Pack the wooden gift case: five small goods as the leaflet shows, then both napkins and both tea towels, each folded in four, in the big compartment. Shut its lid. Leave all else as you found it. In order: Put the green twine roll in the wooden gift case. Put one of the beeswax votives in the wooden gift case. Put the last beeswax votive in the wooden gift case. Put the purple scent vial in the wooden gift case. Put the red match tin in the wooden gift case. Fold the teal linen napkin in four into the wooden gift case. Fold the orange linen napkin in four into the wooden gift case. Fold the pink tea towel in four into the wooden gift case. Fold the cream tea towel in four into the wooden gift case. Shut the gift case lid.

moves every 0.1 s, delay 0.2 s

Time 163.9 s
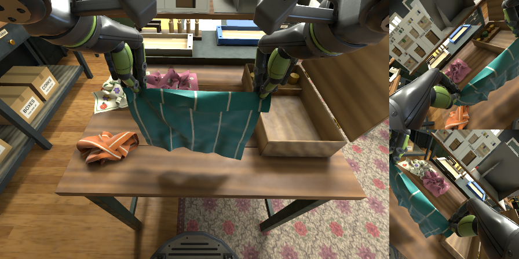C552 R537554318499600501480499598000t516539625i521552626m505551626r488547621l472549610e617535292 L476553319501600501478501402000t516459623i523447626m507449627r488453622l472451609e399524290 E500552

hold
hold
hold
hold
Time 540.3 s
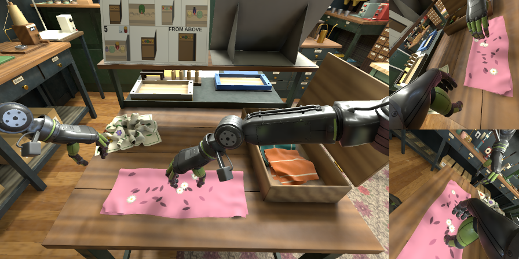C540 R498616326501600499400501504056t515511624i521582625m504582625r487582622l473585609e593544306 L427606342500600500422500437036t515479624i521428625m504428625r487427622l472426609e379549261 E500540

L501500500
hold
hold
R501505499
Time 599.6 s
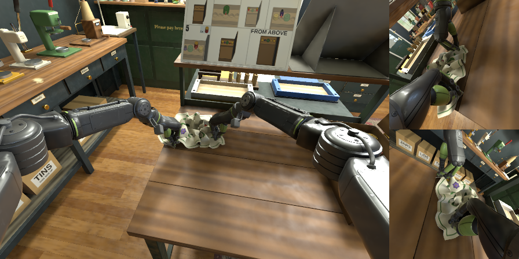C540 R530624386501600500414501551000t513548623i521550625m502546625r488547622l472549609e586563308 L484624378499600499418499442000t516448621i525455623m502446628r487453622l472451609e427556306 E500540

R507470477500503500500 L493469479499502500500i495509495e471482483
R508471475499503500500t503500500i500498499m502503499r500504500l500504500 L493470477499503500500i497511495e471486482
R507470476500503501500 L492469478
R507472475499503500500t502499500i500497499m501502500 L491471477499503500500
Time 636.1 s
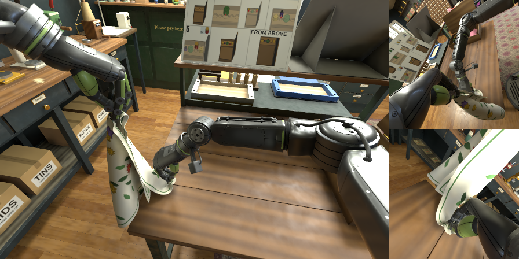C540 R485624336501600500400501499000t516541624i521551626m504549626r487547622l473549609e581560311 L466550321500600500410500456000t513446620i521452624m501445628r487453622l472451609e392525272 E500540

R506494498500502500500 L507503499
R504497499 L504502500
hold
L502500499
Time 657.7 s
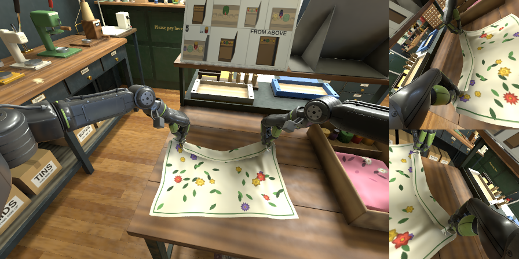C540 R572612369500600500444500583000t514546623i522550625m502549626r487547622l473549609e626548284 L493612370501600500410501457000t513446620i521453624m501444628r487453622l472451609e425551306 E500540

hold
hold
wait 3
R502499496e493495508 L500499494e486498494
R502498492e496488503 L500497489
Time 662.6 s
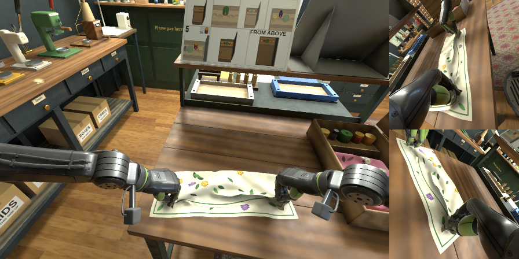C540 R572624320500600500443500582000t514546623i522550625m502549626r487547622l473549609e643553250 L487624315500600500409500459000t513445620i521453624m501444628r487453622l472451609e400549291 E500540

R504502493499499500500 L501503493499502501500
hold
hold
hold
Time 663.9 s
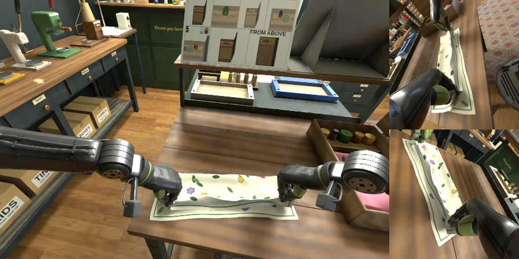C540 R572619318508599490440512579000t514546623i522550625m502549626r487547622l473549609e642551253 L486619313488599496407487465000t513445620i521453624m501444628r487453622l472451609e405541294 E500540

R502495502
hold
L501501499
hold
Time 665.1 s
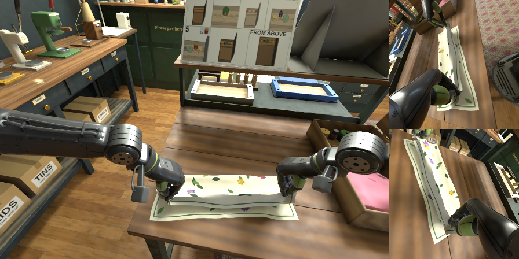C540 R572615319512598484440520577000t514546623i522550625m502549626r487547622l473549609e640548258 L486615315481598493408479467000t513445620i521453624m501444628r487453622l472451609e408537296 E500540

R502499486 L501500489e484499486
R502500484 L502501488
R502502485 L502503489
R502507491 L502508493
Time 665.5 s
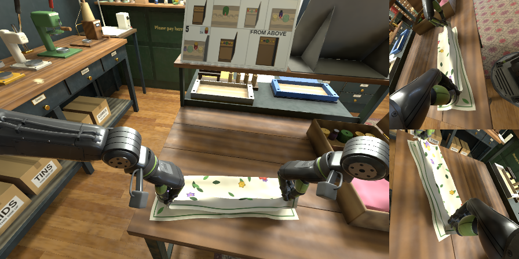C540 R572614315512598484440520577000t514546623i522550625m502549626r487547622l473549609e641549254 L486614312481598493408479467000t513445620i521453624m501444628r487453622l472451609e408536295 E500540

R502512498 L502513496
R503513505501500501500 L501513501501501499500
R503511510503500502500 L500511505501501496500
R502509511504500503500 L500509507502500495500
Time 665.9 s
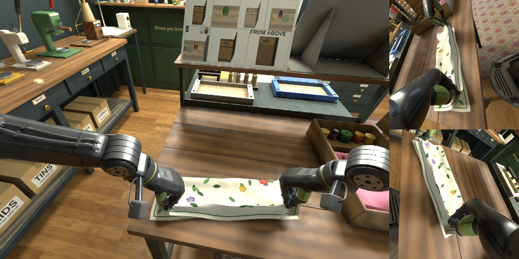C540 R572616311512598484440520577000t514546623i522550625m502549626r487547622l473549609e642550252 L486617309481598493408480467000t513445620i521453624m501444628r487453622l472451609e408537296 E500540

R502509511505500504500 L500510507502500495500
R503511510505500504500 L501511506502500494500
R503513508505499504500 L501511505502500494500
R503511506504499504500 L500510504502500495500
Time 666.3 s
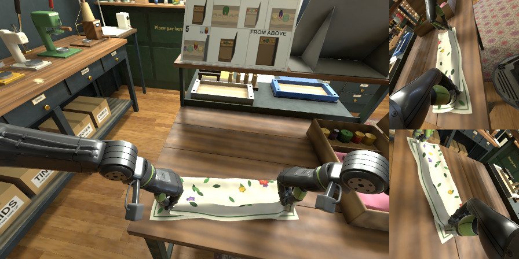C540 R572620316508599489439514578000t514546623i522550625m502549626r487547622l473549609e642551252 L486621311487599495407486467000t513445620i521453624m501444628r487453622l472451609e405542294 E500540

R503508504503500503500 L501508502502500497500
hold
R503502500 L502502499
hold
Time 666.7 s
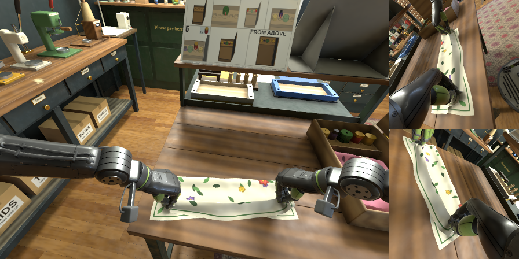C540 R572625319503600495439506579000t514546623i522550625m502549626r487547622l473549609e642552252 L486625314495600498406494467000t513445620i521453624m501444628r487453622l472451609e402546293 E500540

L502502499500500500500
hold
L502501498
L501501498
R502503500502501501500 L500504497501501496500
R503506499503502502500 L500506496502502493500
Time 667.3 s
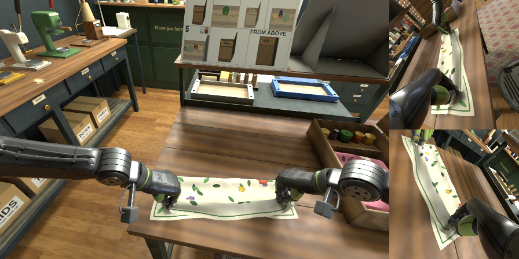C540 R573625319503600496439505579000t514546623i522550625m502549626r487547622l473549609e642553252 L486625314495600498406495466000t513445620i521453624m501444628r487453622l472451609e402546292 E500540

R503507498504502503500 L499508495503502492500
R503506499504502503500 L500508494503502492500
L501505495501502495500
hold
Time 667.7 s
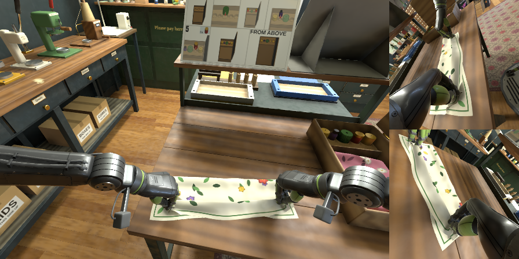C540 R573627319501600500441501581000t514546623i522550625m502549626r487547622l473549609e643554250 L486626313504600501405504468000t513445620i521453624m501444628r487453622l472451609e398550289 E500540

L502503499500500500500
hold
hold
hold
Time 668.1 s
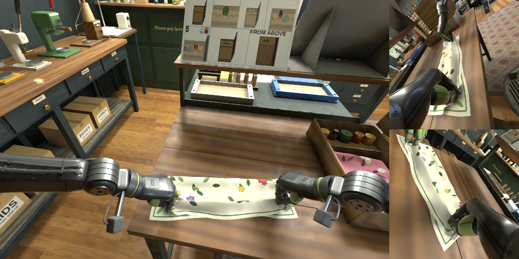C540 R573628319499600502442498581000t514546623i522550625m502549626r487547622l473549609e643554250 L486627313509600502405509470000t513445620i521453624m501444628r487453622l472451609e396551287 E500540

hold
R502502499
hold
R502502500
R503502500
hold
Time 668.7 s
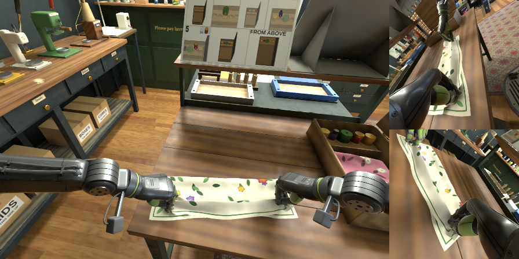C540 R573628319499600502442498581000t514546623i522550625m502549626r487547622l473549609e643554250 L485627313509600502405509470000t513445620i521453624m501444628r487453622l472451609e396551287 E500540

hold
hold
hold
Rt504521489i497486494m503492495r500502500l499502500 Lt505487493i499508496m503512493r500497500l500498501
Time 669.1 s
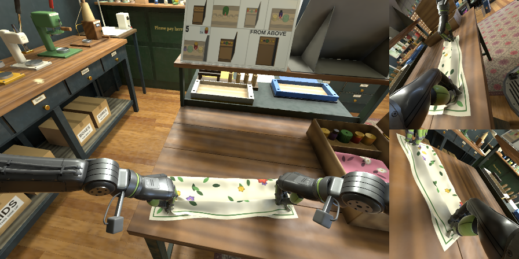C540 R573628319499600502442498581000t514546623i522550625m502549626r487547622l473549609e643554250 L486627313509600502405509470000t513445620i521453624m501444628r487453622l472451609e396551287 E500540

R503501499t502505496i498498498m502502498r500510501l499506500 L502502497t503506500i500494500m503500496r500490501l498490502
R503501498t501487501i500511500m502514499r500514501l499515501 L501502497t502527505i501477503m502485500r499479502l499479501
R504501498t500482502i500517501r500515500l500517500 L500502497t502533506i501472503m502484498r500480500l500477500
R505501498t500478502i500514500m501513499r501509499l501511500 L500502497t503535506i501476503m502486497r501486499l502485499
R505501497t500488501i499513499m500508500r500508499l501507499 L500501496t502519501i499489499r501491498l502493499
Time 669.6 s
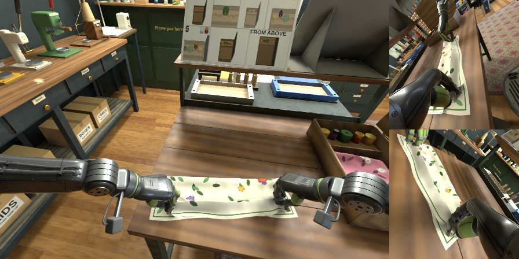C540 R573628319499600502442498581001t515541623i522556625m503557625r487558622l471560610e643554249 L485627313509600502405509470001t512455621i521443625m503435628r487438623l470436611e396551287 E500540

R504501497t500496500i498509498m500506500 L500501496t501507499i499495498m501497498r501491499l501496499
R504501498i499507499m500502500 L500502497i499496499m501499499r500493500
R504501498i499503500 L500502497r500495500
R504502498t500503500i500505501r500499500l500499500 L500502497m500502500
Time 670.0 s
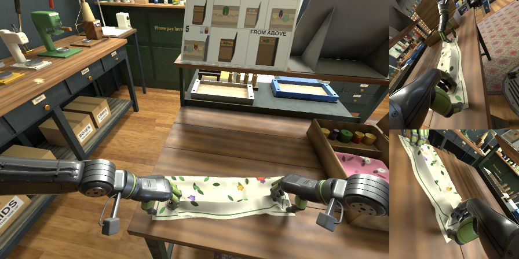C540 R574628318499600502442498581029t515526624i520571624m504569625r487568621l473569609e643554248 L484627312509600502405509470042t515481624i521425625m504423625r488426621l472424609e395551285 E500540

R504502498t501510498i500499500m500498499 L500502496i500499501m500503500
R504502498t501517496i500494500m500496499 L501502496m500504500r499498501
R503502499t502520494i500490499m500494499 L501502496i500500501m500505500r499499501
Rt501512496r500499500l500499500 L500503497m500505500
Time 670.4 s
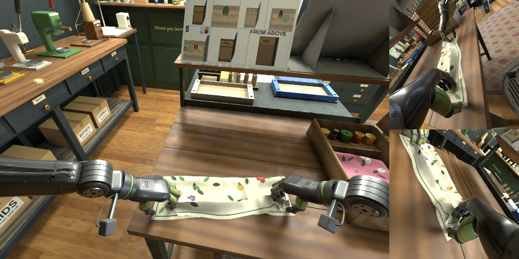C540 R574628317499600502442498581023t516532623i520572624m504568625r487567621l472569609e643554247 L482627312509600502405509470043t515481624i521424625m504422625r488423621l472423609e394551284 E500540

Rt500503500i500496500r500497500l500497500 L500503497i500501500
R503502500t499495502i501500500r500496500l500496500 L501502497m500502500r500503500l500504500
Rt499493503i500501501r500496500 L502502496t500494499i500504499m500502499r500506500l500505500
Rt499493503i500502501m500500501l500498500 L502503497t500489499i500506499m500503499
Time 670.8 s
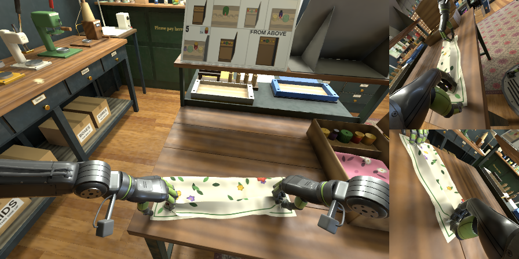C540 R574629317499600502442498581003t517545620i520564624m504563624r487565621l472567609e643555247 L481628312509600502405509470042t515481624i521425626m504424626r487424621l472423609e393551283 E500540

Rt499494502i500503501 L503503497t500489498i500506499m500503499l500502500
R503502499r500499500l500498500 Lt500494500r500503500l500502500
Rt500498501r500499500 Lt500500501i500502500m500502500r500503500l500503500
Rt500498501 Lt499510502i500494501m500499501r500494500l500495500
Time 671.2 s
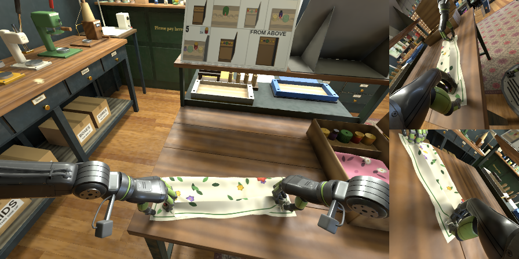C540 R574629317499600502442498581012t515537623i521565624m504563625r487562621l472564609e643555247 L481628311509600502405509470027t516471622i521431624m504427625r487430621l472428609e393551283 E500540

Lr500493500
Rr500499500 Lt500509501
Lt500507500
Rt500498500 Lt500506500
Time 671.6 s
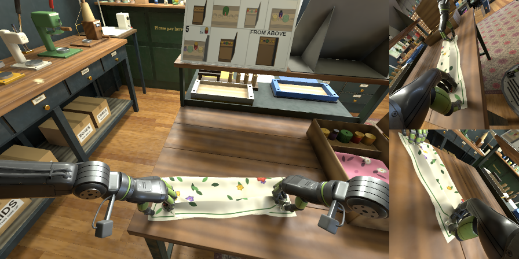C540 R574629317499600502442498581013t515536624i521565624m504563625r487561621l472563609e643555247 L481628311509600502405509470036t515477624i521426625m504425626r487426621l472424609e393551283 E500540

Lt500505500
Ri500503501
R502502500498499498500t500498501 L504503498500500504500m500500499
R501501500496499493500 L504503498502500509500r501499501
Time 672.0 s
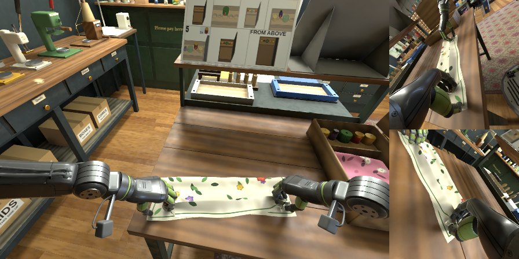C540 R574629317499600502442498581014t515535623i521565624m504563625r487560621l472563609e643555247 L481628311509600502405509470040t515481624i521426625m504425626r487425621l472423609e393551283 E500540

R500501501495499489500 L504501498503500513500t501503501
R500501501495499488500t500492500i501502501m500504500r500508500l500507500 L505500499503500515500m500501500
R500502501496500491500t500493500 L505502499502500512500t500498500i500501500m499502500r500499500
R501503500497500495500 L503503499501500507500
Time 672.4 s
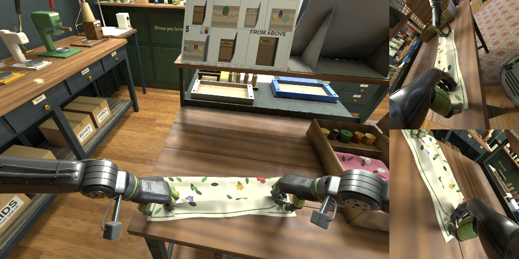C540 R574628317510599497441508580016t515533624i520566625m504563625r487560621l472563609e642554251 L481628311495600506405497470044t515484625i521425625m504424625r488425622l472423609e396550286 E500540

R503503499i500503501 L499503499t500497500
R506503497i500504501 L495503498m500501500
R508502497 L492503498t500499500
R508502497 L492502498m501501500
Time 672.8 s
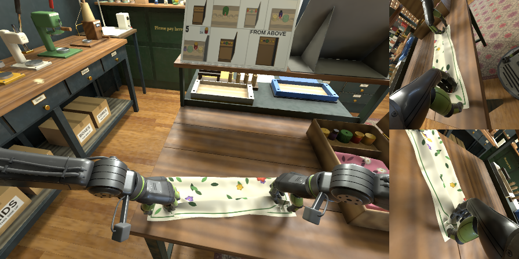C540 R574628317516599495442514580025t515527624i521566625m504567625r487568621l472569609e641553256 L481627311487599507405490470041t515481625i521425625m503425625r488425622l472423609e399549290 E500540

R508502498 L492501497
R508502498 L492502497r499500500
R509502497 L493502497
R509502497i500499500 L493501497m500502500r500501500
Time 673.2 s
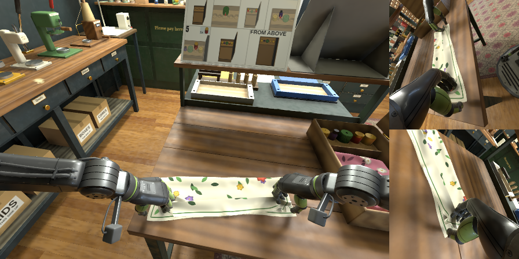C540 R576627316516599495442514580027t515527624i521569626m504567625r487568621l472569609e642553253 L477627310487599507405490470040t515481624i521426625m504425625r488424622l472423609e397548287 E500540

R508502497 L493501497
R508501498i499497499 L492502497
R508501498 L493502497
R508501498 L494501497m500499500
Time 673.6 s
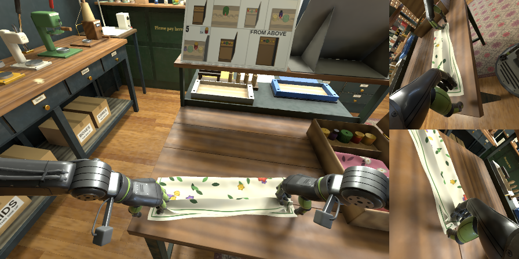C540 R578627315516599494442514580027t515527624i521569626m504567625r487568621l472569609e643553250 L473627309487599507405490470039t515481624i521426625m504426625r488425622l472423609e393548283 E500540

R507501497i500499500 L494501497
R507502497i500499500 L493501497
R506502498 L496501497
L499501498
